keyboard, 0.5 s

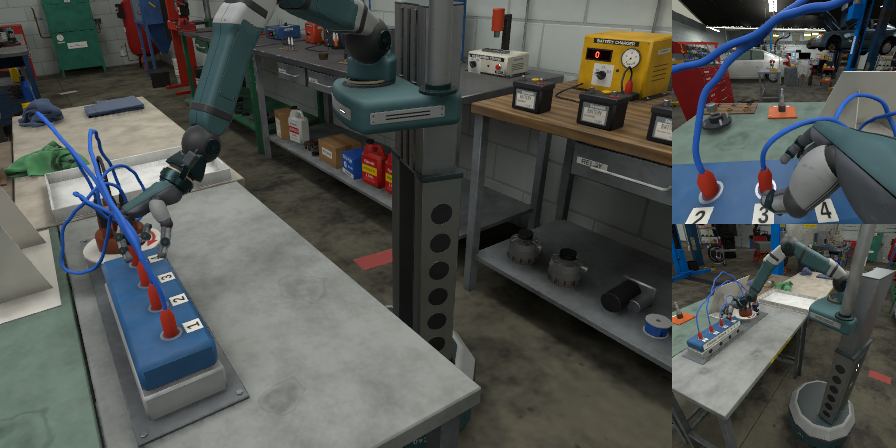R -371 440 792, 9 77 -64, -99 0 -14, 27, tips 15 17 124, 15 76 125, 7 43 68. Base. Camera 1414, -2 45 89, 100 5 0

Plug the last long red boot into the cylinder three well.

> d53 r40 w67 q1 j2 x1 thumb 0 1 0 middle 0 0 3
